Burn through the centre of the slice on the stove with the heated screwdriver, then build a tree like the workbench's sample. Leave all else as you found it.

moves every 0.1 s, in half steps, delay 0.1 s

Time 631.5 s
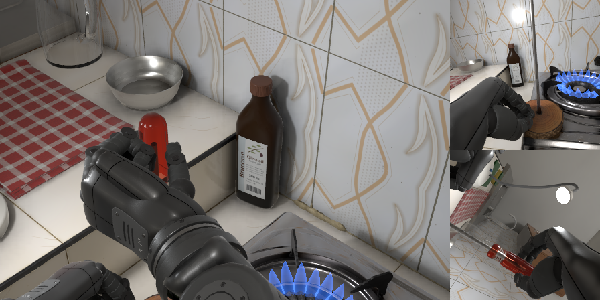C537 R487590365514502599401497514017t515530624i524562625m506563625r490543556l478541551e504604239 L478651364563576514474538411000t514458623i522449626m504450625r487449622l472447609e365624314

hold
hold
hold
R503508497
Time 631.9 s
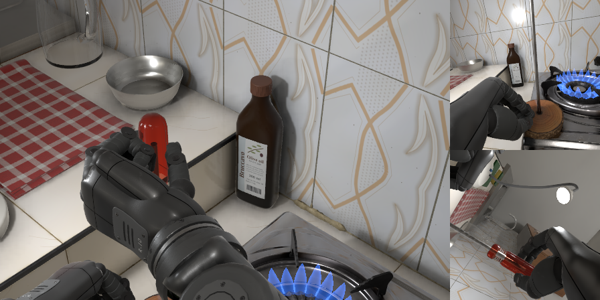C537 R487590365514502599401497514017t515530624i524562625m506563625r490543556l478541551e504604239 L478651364563576514474538411000t514458623i522449626m504450625r487449622l472447609e365624314

hold
R502508499
hold
hold
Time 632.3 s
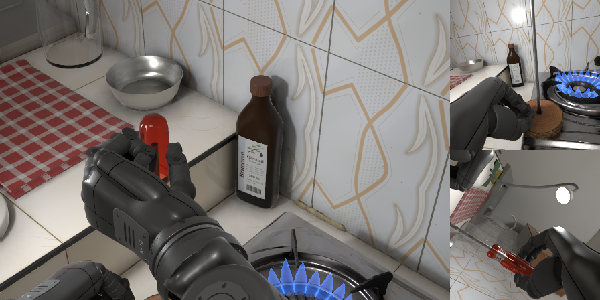C537 R488590365514502599401497514017t515530624i524562625m506563625r490543556l478541551e504604239 L478651364563576514474538411000t514458623i522449626m504450625r487449622l472447609e365624314

hold
hold
hold
hold
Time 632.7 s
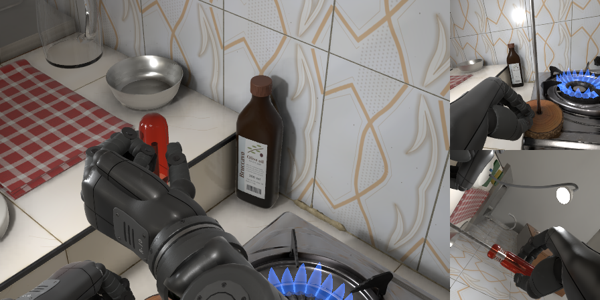C537 R488590365514502599401497514017t515530624i524562625m506563625r490543556l478541551e504604239 L478651364563576514474538411000t514458623i522449626m504450625r487449622l472447609e365624314

hold
hold
hold
hold
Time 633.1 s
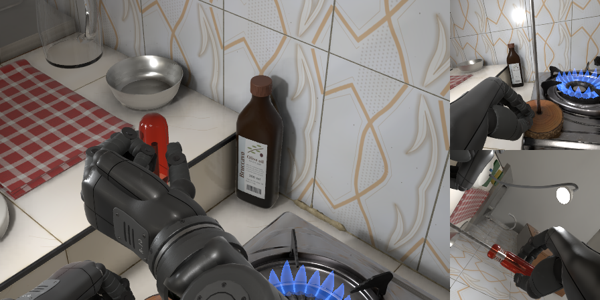C537 R488590365514502599401497514017t515530624i524562625m506563625r490543556l478541551e504604239 L478651364563576514474538411000t514458623i522449626m504450625r487449622l472447609e365624314

hold
hold
hold
hold
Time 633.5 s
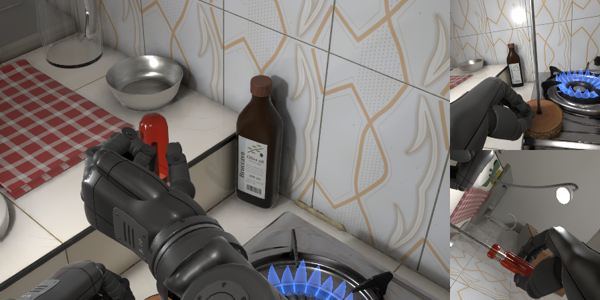C537 R488590365514502599401497514017t515530624i524562625m506563625r490543556l478541551e504604239 L478651364563576514474538411000t514458623i522449626m504450625r487449622l472447609e365624314

hold
hold
hold
hold
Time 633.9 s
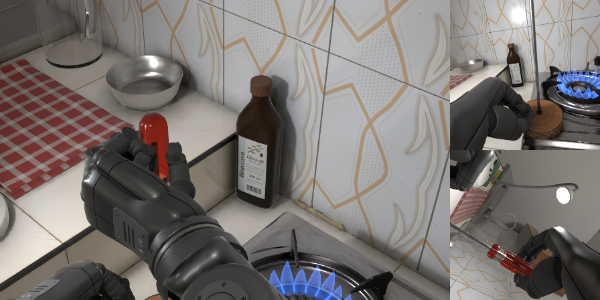C537 R488590365514502599401497514017t515530624i524562625m506563625r490543556l478541551e504604239 L478651364563576514474538411000t514458623i522449626m504450625r487449622l472447609e365624314

hold
hold
hold
hold
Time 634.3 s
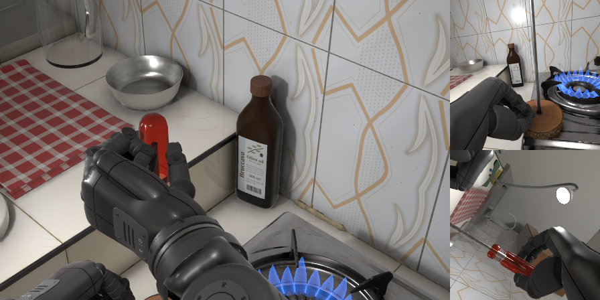C537 R488590365514502599401497514017t515530624i524562625m506563625r490543556l478541551e504604239 L478651364563576514474538411000t514458623i522449626m504450625r487449622l472447609e365624314

hold
hold
hold
hold
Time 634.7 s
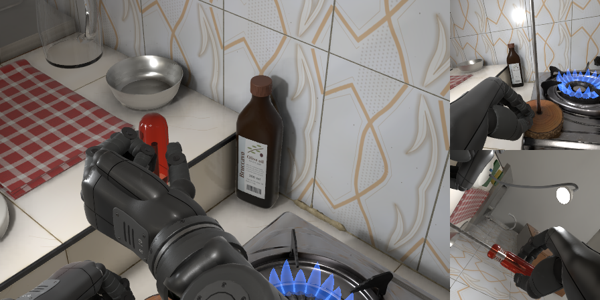C537 R488590365514502599401497514017t515530624i524562625m506563625r490543556l478541551e504604239 L478651364563576514474538411000t514458623i522449626m504450625r487449622l472447609e365624314

hold
hold
hold
hold
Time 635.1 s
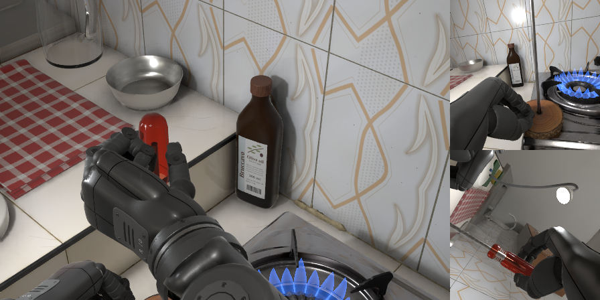C537 R488590365514502599401497514017t515530624i524562625m506563625r490543556l478541551e504604239 L478651364563576514474538411000t514458623i522449626m504450625r487449622l472447609e365624314

hold
hold
hold
Rt506525491m499488495
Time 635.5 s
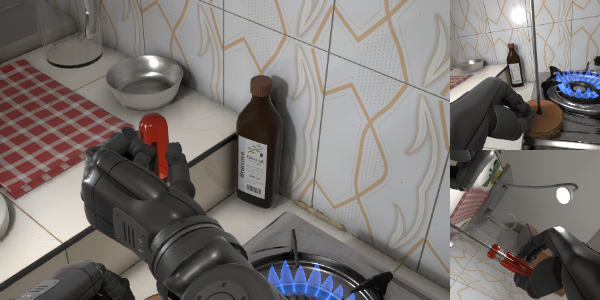C537 R488590365514502599401497514017t515530624i524562625m506563625r490543556l478541551e504604239 L478651364563576514474538411000t514458623i522449626m504450625r487449622l472447609e365624314

hold
hold
hold
hold
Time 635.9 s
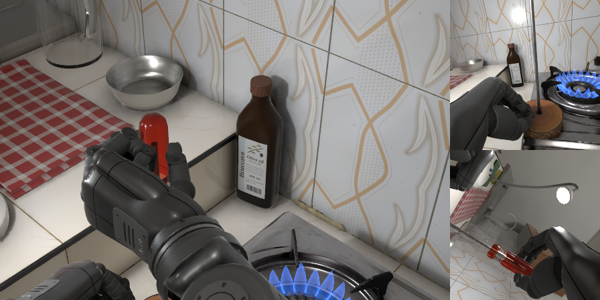C537 R488591365514502599401497514017t515530624i524562625m506563625r490543556l478541551e504604239 L478651364563576514474538411000t514458623i522449626m504450625r487449622l472447609e365624314

hold
hold
hold
hold
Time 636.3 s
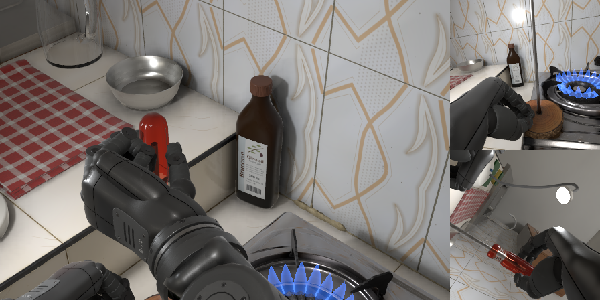C537 R488591365514502599401497514017t515530624i524562625m506563625r490543556l478541551e504604239 L478651364563576514474538411000t514458623i522449626m504450625r487449622l472447609e365624314

hold
R503500497
R503492497
R500486498
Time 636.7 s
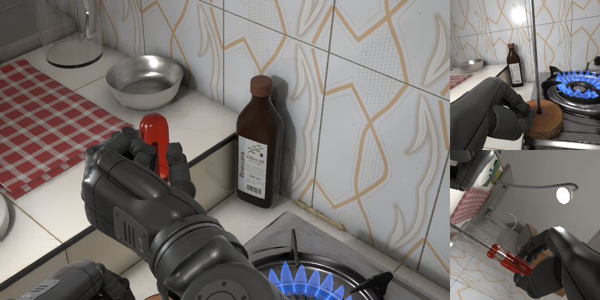C537 R488590365514502599401497514017t516530624i524563625m506563625r490543556l478541551e504604239 L478651364563576514474538411000t514458623i522449626m504450625r487449622l472447609e365624314

R502478499
R517472498500504500500
R538470497500508500500
R562476500500518500500t500525491i497486496m500490496
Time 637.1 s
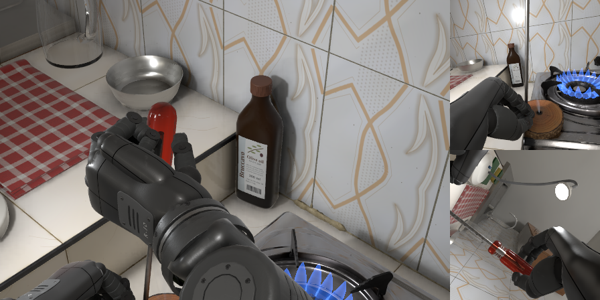C537 R490586365516503599401498516017t519530624i524563625m506561625r490543556l478541551e504601239 L478651364563576514474537411000t514458623i522449626m504450625r487449622l472447609e365624315

R574484501500526500500
R578494502500530498500
R576500501500530498500
R561512502500524500500
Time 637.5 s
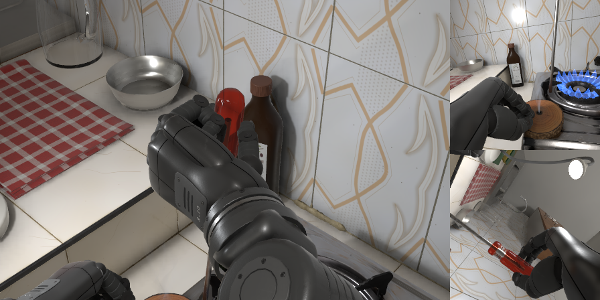C537 R508584366536503593407499536017t518530624i523563626m506562625r490543556l478541551e508597237 L478651364563576514474538411000t514458623i522449626m504450625r487449622l472447609e365624314

R545522500500516500500
R527528498
R515526497t500525491i499486495
R505514497
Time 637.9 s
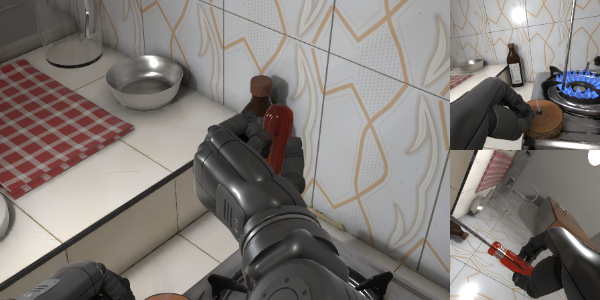C537 R515589366542503591409499542017t518530624i523563626m506562625r490543556l478541551e508598237 L478651364563576514474538411000t514458623i522449626m504450625r487449622l472447609e365624314

hold
hold
R499496498496500493500
R499494498494500488500
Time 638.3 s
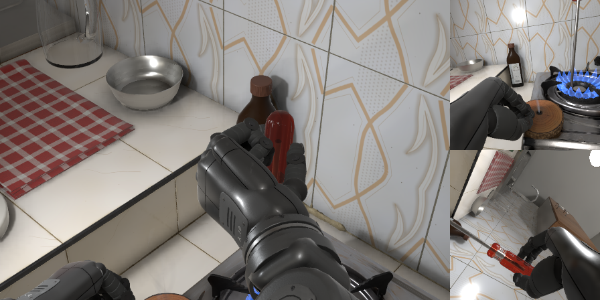C537 R515590366542503591409499542017t516530624i524562626m506562625r490543556l478541551e508599237 L478651364563576514474538411000t514458623i522449626m504450625r487449622l472447609e365624314

R499494496496500493500
hold
hold
hold
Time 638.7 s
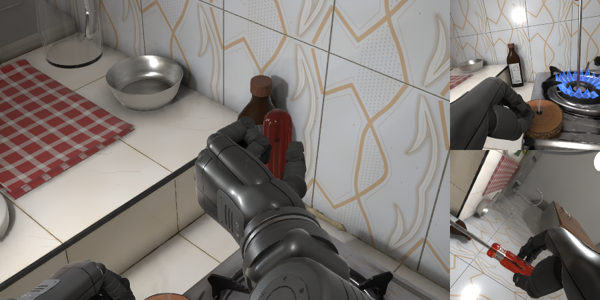C537 R515590366542504591409505542017t516530624i524562626m506562625r490543556l478541551e508597237 L478651364563576514474538411000t514458623i522449626m504450625r487449622l472447609e365624314

R500496498503500503500
R500496498505502505500
hold
R501496496502500500500
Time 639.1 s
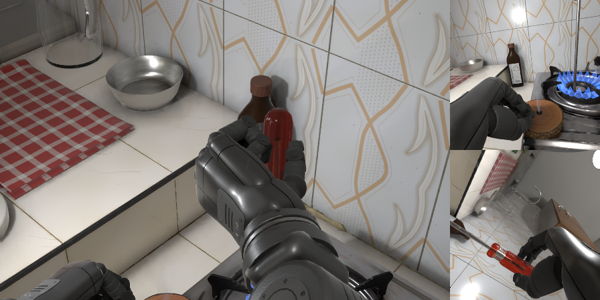C537 R515590367543503590410502543017t516530624i524562626m506562625r490543556l478541551e508598237 L478651364563576514474538411000t514458623i522449626m504450625r487449622l472447609e365624314

hold
hold
hold
Rt500525490i497488495
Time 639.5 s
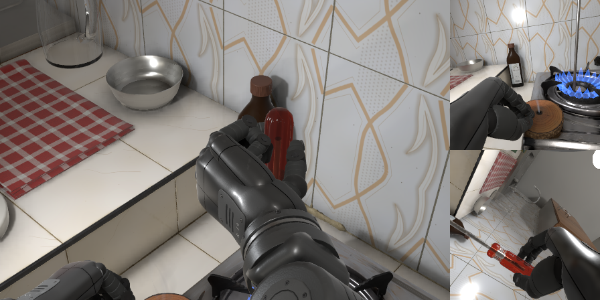C537 R515590367543503590410502543017t516530624i524562626m506562625r490543556l478541551e508598237 L478651364563576514474538411000t514458623i522449626m504450625r487449622l472447609e365624314

R499498498
R497496497
hold
hold
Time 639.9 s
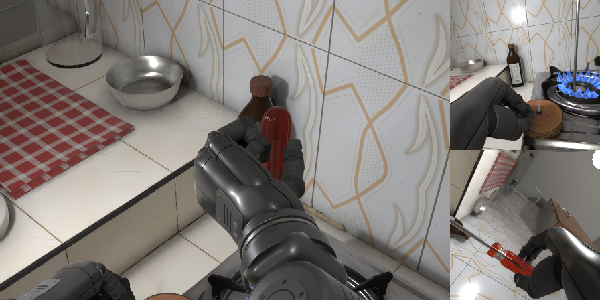C537 R515590367543503590409502542017t516530624i523563625m506563625r490543556l478541551e508598237 L478651364563576514474538411000t514458623i522449626m504450625r487449622l472447609e365624314

hold
R501498496
hold
hold
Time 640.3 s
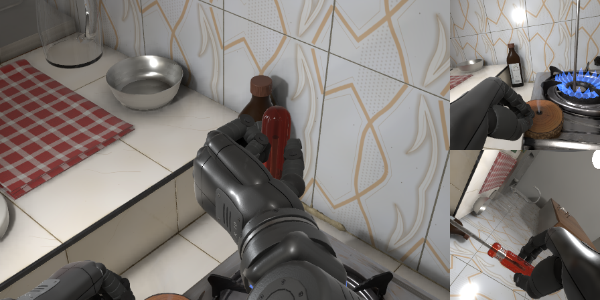C537 R515590367543503590410502543017t516530624i523563625m506563625r490543556l478541551e508598237 L478651364563576514474538411000t514458623i522449626m504450625r487449622l472447609e365624314

hold
hold
hold
hold
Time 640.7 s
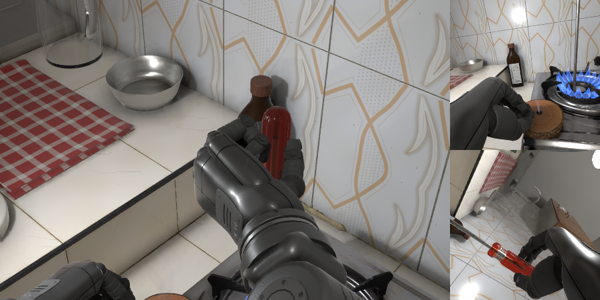C537 R515590367543503590410502543017t516530624i523563625m506563625r490543556l478541551e508598237 L478651364563576514474538411000t514458623i522449626m504450625r487449622l472447609e365624314

hold
hold
hold
hold
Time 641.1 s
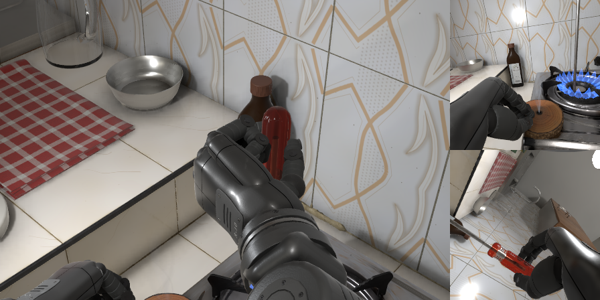C537 R515590367543503590410502543017t516530624i523563625m506563625r490543556l478541551e508598237 L478651364563576514474538411000t514458623i522449626m504450625r487449622l472447609e365624314

hold
hold
hold
hold
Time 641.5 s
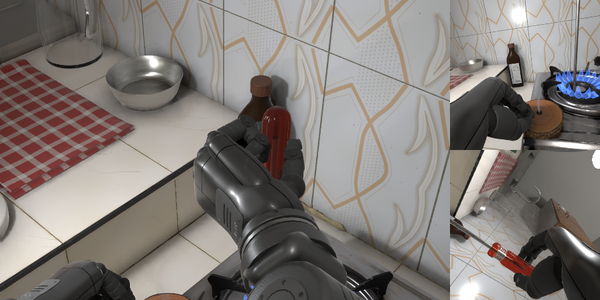C537 R515590367543503590410502543017t516530624i523563625m506563625r490543556l478541551e508598237 L478651364563576514474538411000t514458623i522449626m504450625r487449622l472447609e365624314

Lt501497499
Rt500524491i499488496
hold
hold
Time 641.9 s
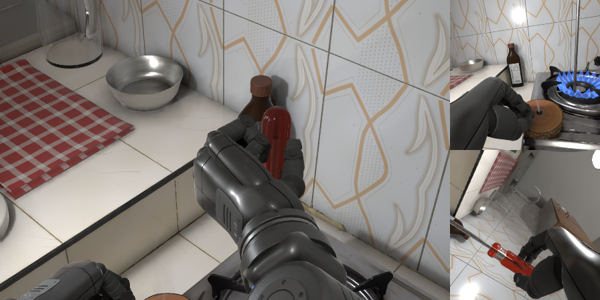C537 R515590367543503590410502543017t515530624i524563625m506563625r490543556l478541551e508598237 L478651364563576514474538411000t514458623i522449626m504450625r487449622l472447609e365624314

hold
Rm499487494
hold
hold
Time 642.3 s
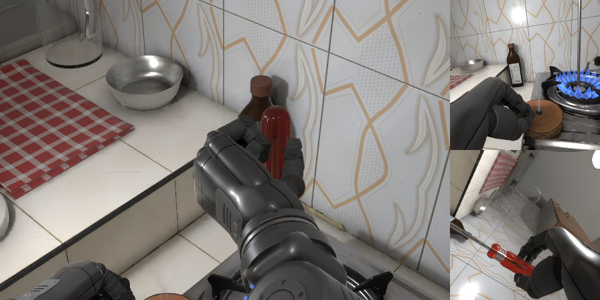C537 R515590367543503590410502543017t515531624i524563625m506563625r490543556l478541551e508598237 L478651364563576514474538411000t514458623i522449626m504450625r487449622l472447609e365624314

hold
hold
hold
hold
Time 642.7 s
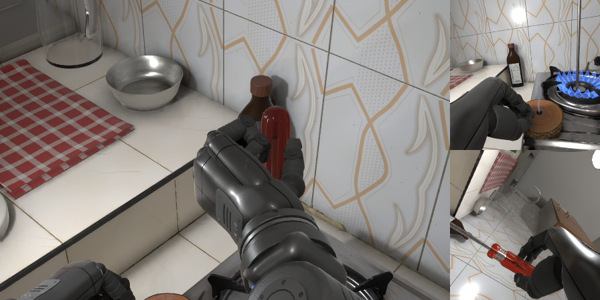C537 R515590367543503590410502543017t515530624i524563625m506563625r490543556l478541551e508598237 L478651364563576514474538411000t514458623i522449626m504450625r487449622l472447609e365624314

hold
hold
hold
hold
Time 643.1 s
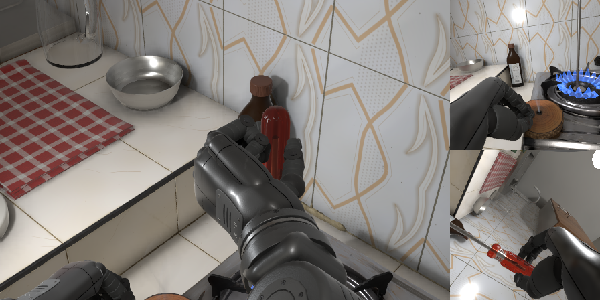C537 R515590367543503590410502543017t515530624i524563625m506563625r490543556l478541551e508598237 L478651364563576514474538411000t514458623i522449626m504450625r487449622l472447609e365624314

hold
hold
hold
Lt500498499
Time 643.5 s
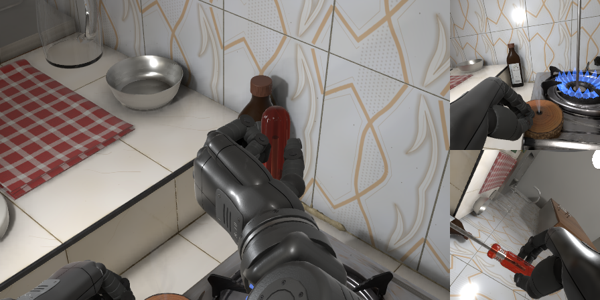C537 R515590367543503590410502543017t515530624i524563625m506563625r490543556l478541551e508598237 L478651364563576514474538411000t514458623i522449626m504450625r487449622l472447609e365624314

hold
hold
hold
hold
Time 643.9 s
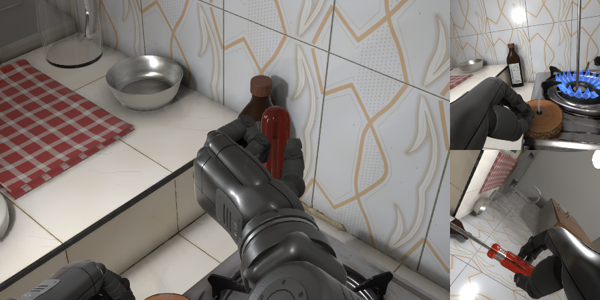C537 R515590367543503590410502543017t515530624i524563625m506563625r490543556l478541551e508598237 L478651364563576514474538411000t514458623i522449626m504450625r487449622l472447609e365624314

hold
hold
hold
hold
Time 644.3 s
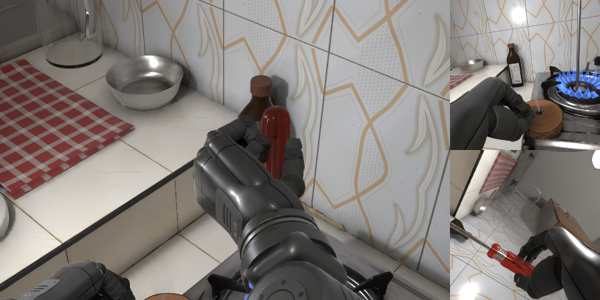C537 R515590367543503590410502543017t515530624i524563625m506563625r490543556l478541551e508598237 L478651364563576514474538411000t514458623i522449626m504450625r487449622l472447609e365624314

hold
Lt501497500
hold
Rt502524491
